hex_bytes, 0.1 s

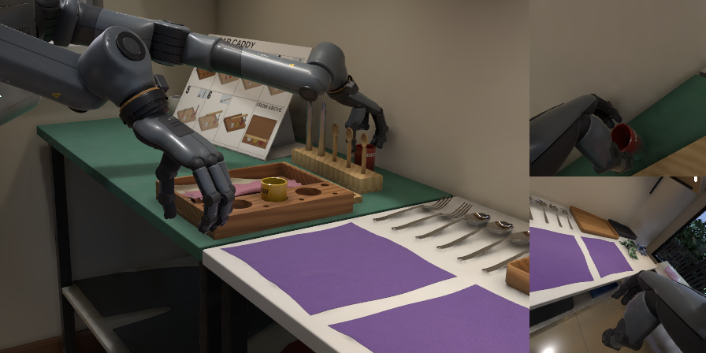R -89 318 890, 0 100 -1, 89 -1 -46, 55, tips 16 11 124, 27 82 125, 6 83 125, -16 83 121. L 237 395 1594, 3 100 2, -84 4 -54, 55, tips 17 -11 124, 27 -82 125, 6 -82 125, -13 -40 67. Base. Camera 1264, 0 29 96, 100 -2 0

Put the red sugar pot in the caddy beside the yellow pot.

8008008008008008006B38008008008008008008008008008008008007FF8018238008008006DF800800800800800800800800800800800800800800800
